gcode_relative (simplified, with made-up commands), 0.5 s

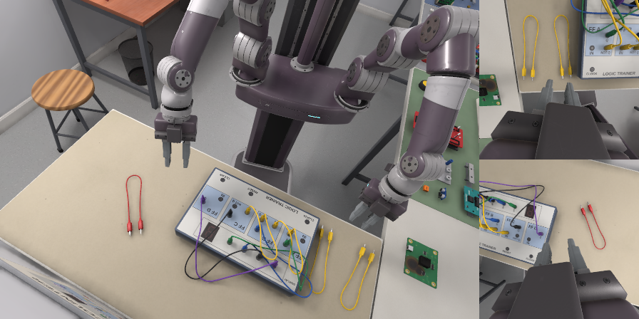R 487 -301 204, 41 8 -91, 20 -98 0, 35. L 502 210 154, 21 -12 -97, -43 -90 2, 26. Base. Camera 844 -139 806, -56 -1 -83, -20 97 12

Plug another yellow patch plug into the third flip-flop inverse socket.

T1 G91 G1 X-0.1 Y0.6 Z0.3
T2 G91 G1 X6.6 Y79.6 Z-63.5 A5.4 B11.4 C1.2 S25.9
